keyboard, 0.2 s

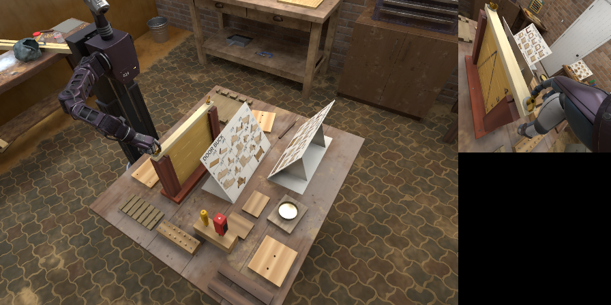R -392 887 765, 0 100 0, 100 0 3, 39, tips 13 3 104, 21 74 105, 4 34 54, -8 34 56, -18 32 50. Base. Camera 1232, -6 77 64, 100 8 0

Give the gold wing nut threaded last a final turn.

> e7
